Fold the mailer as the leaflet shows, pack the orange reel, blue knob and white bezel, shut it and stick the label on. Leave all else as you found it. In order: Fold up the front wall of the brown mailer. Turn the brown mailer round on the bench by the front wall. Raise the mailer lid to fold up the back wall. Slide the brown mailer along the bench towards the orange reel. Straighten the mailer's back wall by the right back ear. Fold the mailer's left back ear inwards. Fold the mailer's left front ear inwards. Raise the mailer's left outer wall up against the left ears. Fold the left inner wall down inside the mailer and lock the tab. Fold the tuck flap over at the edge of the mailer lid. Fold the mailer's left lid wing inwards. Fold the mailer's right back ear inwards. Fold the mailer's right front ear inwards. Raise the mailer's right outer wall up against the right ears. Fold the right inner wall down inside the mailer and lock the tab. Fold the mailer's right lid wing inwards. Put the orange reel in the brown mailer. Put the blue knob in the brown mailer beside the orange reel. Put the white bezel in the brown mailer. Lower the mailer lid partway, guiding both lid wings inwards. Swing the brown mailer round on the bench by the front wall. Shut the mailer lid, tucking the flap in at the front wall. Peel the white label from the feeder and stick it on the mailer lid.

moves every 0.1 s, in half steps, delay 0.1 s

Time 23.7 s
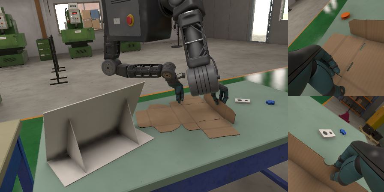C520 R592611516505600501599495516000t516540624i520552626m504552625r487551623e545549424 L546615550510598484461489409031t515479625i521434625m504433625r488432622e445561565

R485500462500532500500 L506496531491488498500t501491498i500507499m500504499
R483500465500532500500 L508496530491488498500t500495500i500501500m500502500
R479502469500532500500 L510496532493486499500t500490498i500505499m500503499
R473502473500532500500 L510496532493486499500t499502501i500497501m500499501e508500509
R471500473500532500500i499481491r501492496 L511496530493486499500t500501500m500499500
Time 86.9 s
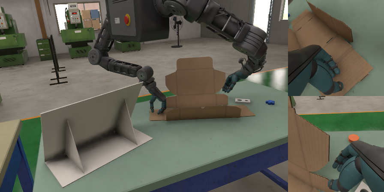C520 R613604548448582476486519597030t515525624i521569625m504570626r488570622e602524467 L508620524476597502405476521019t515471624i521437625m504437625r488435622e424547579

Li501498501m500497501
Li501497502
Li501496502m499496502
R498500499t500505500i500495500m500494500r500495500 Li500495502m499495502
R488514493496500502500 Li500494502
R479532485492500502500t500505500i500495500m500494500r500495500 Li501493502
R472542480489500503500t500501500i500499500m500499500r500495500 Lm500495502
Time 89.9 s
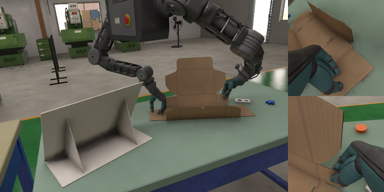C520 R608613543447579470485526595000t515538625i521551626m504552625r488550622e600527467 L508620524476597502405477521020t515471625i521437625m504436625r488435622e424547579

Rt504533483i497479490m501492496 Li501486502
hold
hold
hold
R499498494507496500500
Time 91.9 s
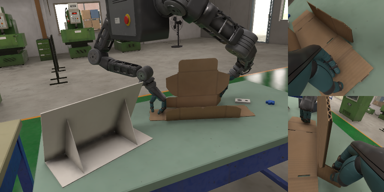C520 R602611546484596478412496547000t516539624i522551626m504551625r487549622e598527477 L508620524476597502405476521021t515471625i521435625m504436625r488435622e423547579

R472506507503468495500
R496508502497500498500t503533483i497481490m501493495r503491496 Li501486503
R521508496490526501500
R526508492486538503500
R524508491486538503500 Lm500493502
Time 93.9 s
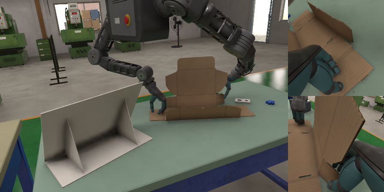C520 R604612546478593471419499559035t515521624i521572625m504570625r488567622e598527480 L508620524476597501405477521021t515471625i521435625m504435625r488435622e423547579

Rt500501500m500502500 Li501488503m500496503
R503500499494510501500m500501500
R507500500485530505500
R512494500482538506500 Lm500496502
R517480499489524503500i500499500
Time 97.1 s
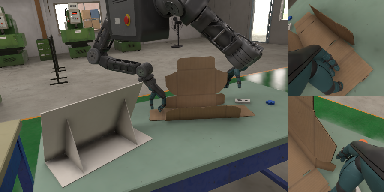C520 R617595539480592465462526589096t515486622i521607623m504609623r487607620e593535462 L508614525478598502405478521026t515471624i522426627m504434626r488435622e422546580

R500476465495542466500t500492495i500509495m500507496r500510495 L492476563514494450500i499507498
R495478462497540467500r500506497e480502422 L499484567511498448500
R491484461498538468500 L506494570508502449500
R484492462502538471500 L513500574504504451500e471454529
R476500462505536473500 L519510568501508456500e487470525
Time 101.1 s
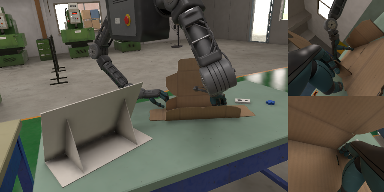C520 R590624519507600495558500581096t514476616i520621615m503620614r487620614e555545418 L522616537567574510428560535020t515471625i520436625m504436626r488435622e421541596

L550496442511480521500i501500501e483516360
L560498452505476526500i501497501m500499500e490508337
Rt504513505i502491504 L582506459499474532500i502492502m500492502e509502318
L597512473495472535500i502489503m500486504e532500322
L572506497494472536500i500497501m500494502e543498365
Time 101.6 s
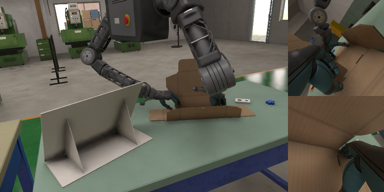C520 R590624520507600495558500581096t510476616i519621615m502621614r487620614e555545417 L533616527550583524414545523017t515471625i521438625m504440624r488437621e418544561

L545504518494474536500m501500500e550514434
L549504530492476532500i499502499m500502499e560534490
L542502528493482524500e553536514
L517502515
L493488500500498504500r499495501e502506513
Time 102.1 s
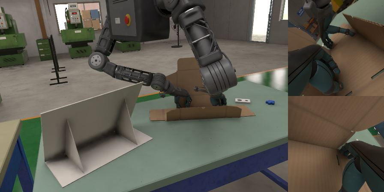C520 R590624519507600495558500582096t513477615i521621615m504621614r487620614e555545417 L548618530519595525402520499020t515471624i521436625m504435625r488439621e431549544

L475466487500498504500r498493501e486500527
L464444478498496503500e479500539
L458434481e476498539
L460432489e471490524
L461430495502500501500r500500501e467480508
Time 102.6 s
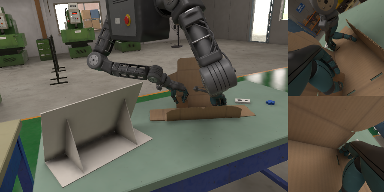C520 R590624519507600495558500582096t513477615i521621615m504621614r487620614e556545417 L542608526515596525402517496020t515471625i521436625m504436625r487433621e428549551

L449436487498510499500r501502500
L431450471490532494500
L420474451483548494500
L427498427480552502500r500501500e469482573
L442518411481552507500
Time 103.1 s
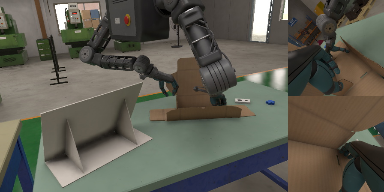C520 R590624519507600495558500582096t512477615i520621615m503621614r487620614e556545417 L528593519522596515403520515020t515471625i521436625m504436625r488434621e416542563

L453532405482552510500
L461550410485548512500
L475566414492542514500
L490584433502532513500
L504596460513520510500
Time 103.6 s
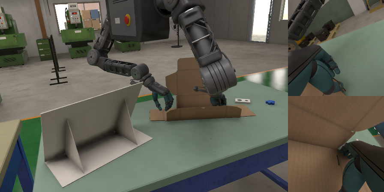C520 R590624519507600495558500582096t513477615i520621615m504621614r487620614e555545417 L516605493514599493418515555020t515471625i521436625m504436625r487435622e423548573

L505582484515510507500
L505562510513504506500r499496503
L505522508r499497502
Lr500499501
hold
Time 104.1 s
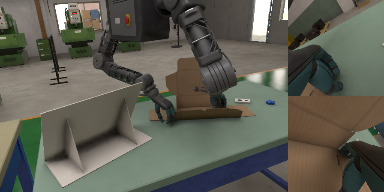C520 R590624519507600495558500582096t513477615i520621615m504621614r487620614e555545417 L517618489510599500422508562020t515471625i521436625m504436625r487436621e432553568

R497524493t503521508i500486506m501494503r500496503
R503502502497500501500t503531509i500480507m501491504
R506476506500500500500t503531509i500480508
R506450506t503529507i500483506
R499434494499490502500t502519503i500492502m500497501r500499501
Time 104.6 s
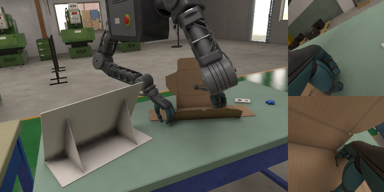C520 R590621520507600495558500582093t515501624i520603622m504613618r488616616e556544417 L517618489510600500422507562020t515471625i521436625m504436625r488435622e432553568

R482432472498474503500t500515501i500488504m500490505r500492505
R470440453497460505500t499472494i501490503m500504502r500495503
R466452449498456508500t499478499i501481502m500497506r500487503
R464460447498454508500t500484499i501488500m500495504r500487502
R467470454499458506500t500501501i500489500m500489504r500490501
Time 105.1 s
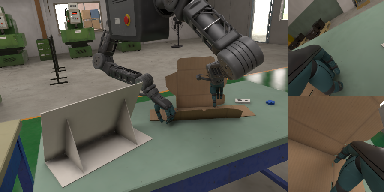C520 R585605511505600496532503595091t515491624i521584626m504610623r488605621e567528406 L517618490510600500422508562020t515471625i521436625m504436625r488435622e432553568

R482486472500476504500t500507501i500488500m500489501r500487500
R494498491t500512500i500488500m500487500r500488500
Rt500511500i500488500m500488500r500488500
Rt500510500i500494500m500488500r500488500
Rt500510500i500496500m500488500r500488500
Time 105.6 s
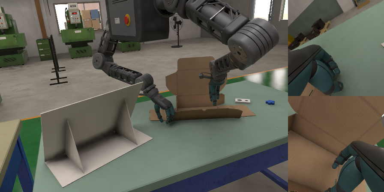C520 R581602506503600496517503598059t515505625i521566626m504590625r488586621e573516401 L517618490510600500422507562020t515471625i521436625m504436625r488435622e432553568

R500500500t500510500m500488500r500488500 L500500500
R497498498500498500500t500510500m499488500r500488500
R490496489500490500500t500510500m499488500r500489500
R481494477501480503500t500511500m500488500r500495500
R471490459501468503500t500511500m500495500r500497500
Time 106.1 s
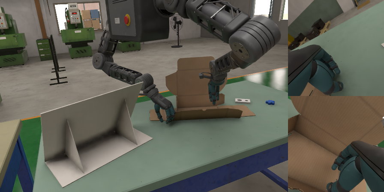C520 R580601504503600496513503599033t515520625i521564626m504571625r488567622e574514400 L517618490510600500422507562020t515471625i521436625m504436625r488435622e432553568

R465496450502460504500t500506500m500495500
R469516455504464505500t500504499i500498500m500498500
R481540470504476505500t501515495i499492497m500494498
R492556486502488504500t500502500i500501500m500499500
R498552496501496503500
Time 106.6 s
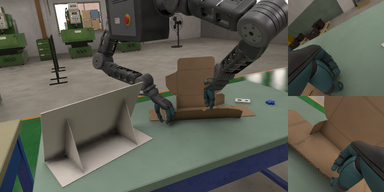C520 R573606494501600500485501599012t515535622i521559624m504563624r488565622e578503398 L517618490510600500422507562020t515471625i521436625m504436625r488435622e432553568

R500536500t499495502
R498516508502500501500t499498500
hold
hold
Rt500505500i500494500m500495500r500495500
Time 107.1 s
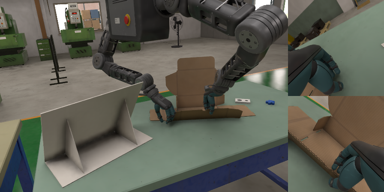C520 R573611494500600500484500599021t515529624i521564626m504564625r488565622e577508399 L517618489510600500422508562020t515471625i521436625m504436625r488435622e432553568

hold
Ri500494500m500495500r500495500
Rt500504500i500494500m500495500r500495500
Rt500504500i500494500m500495500r500495500
Rt500504500i500493499m500494499r500495500
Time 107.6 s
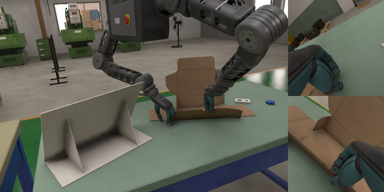C520 R573611495500600500484500599007t515535624i521557626m504557626r488558622e577508399 L517618490510600500422507562020t515471625i521436625m504436625r488435622e432553568

Rt500502500i500499499m500494500r500495500
Rt501510497i499492497m500498499r500493500
Rt503522491i498485494m501496497
Rt504533483i498478490m501493495
R499500497t504530484m501492495
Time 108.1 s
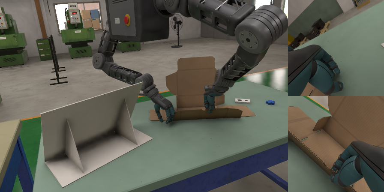C520 R573611495500600500484500599000t515538624i521555626m504552625r488550622e577508399 L517618490510600500422507562020t515471625i521436625m504436625r488435622e432553568

Rt503529485i499477489m500491495r500499500
hold
hold
R499506497
R500514496
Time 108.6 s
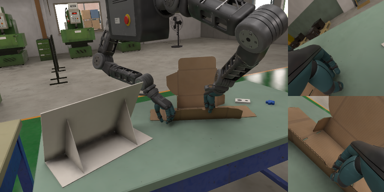C520 R573611495500600501485499599000t516540623i521554626m503551624r488549622e577508399 L517618490510600500422507562020t515471625i521436625m504436625r488435622e432553568

R502518501
R502518515m502493497
R501516524t503530484i499479490
R501516517
hold
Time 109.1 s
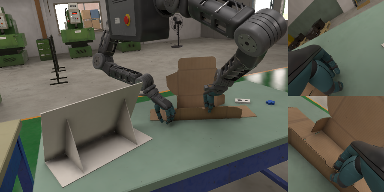C520 R573611498500600501484499599000t516539623i520552625m505549623r488548622e577510400 L517618489510600500422508562020t515471625i521436625m504436625r488435622e432553568

R501518498
hold
L497500512503502499500
L496502540508508495500
L496504563513514494500
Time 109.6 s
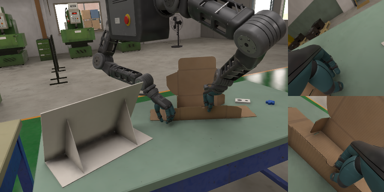C520 R573611498500600501484499599000t516540623i520552625m505550623r488548622e577511401 L517618491510599501423507563020t515471625i521436625m504436625r488435622e432553569

L498504572515518491500
L504504566513522490500
L514504561509526489500
L528502557503524488500r500502499
L542498550493508489500
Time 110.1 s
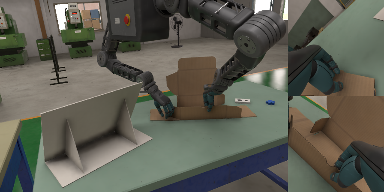C520 R573611499500600501484499599000t516540623i520553625m505550623r488548622e577511401 L519619508521597509437506577020t515471625i521436625m504436625r488433622e435552586

L556496539484490492500r500503499
L564496523479476499500
L567494506477470507500
L567496490479472511500
L568498481485478512500r500499500
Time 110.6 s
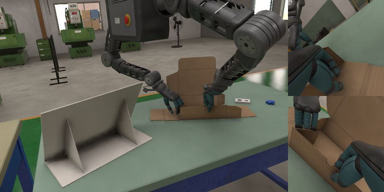C520 R573611499500600501484499599000t516540623i520553625m505550623r488548622e577511401 L533618515523597498429518568020t515471624i521436625m504436625r488436621e441553592

L565500467493488512500m500499501
L553502464496496510500
L528500477497498505500
L499490497
L477470514501500503500i501496501
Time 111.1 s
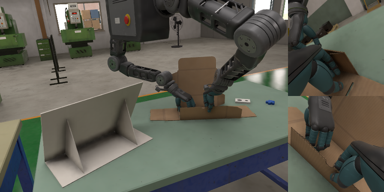C520 R573611498500600501484499599000t516539623i520552625m505549623r488548622e577511401 L547618508515599492420517558019t515471625i520439625m504435626r488435621e452559583

L464450525i501496501
L459440524
L462436519
L464436513i500499500
L460440508504506500500i500501500
